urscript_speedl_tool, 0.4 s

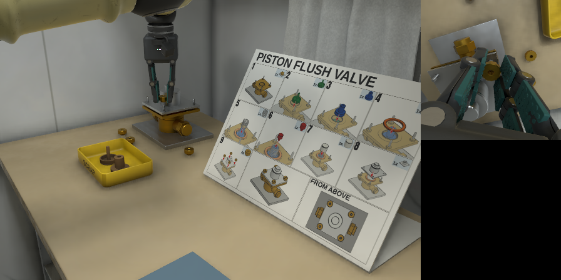R -122 304 1051, -1 100 0, -100 -1 -3, 21. Camera 437, 0 38 92, 100 0 0

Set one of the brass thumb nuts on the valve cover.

speedl(in_tool([0.000, 0.000, 0.009, 0.00, 0.00, 0.00]), a=5)
rq_move(226)
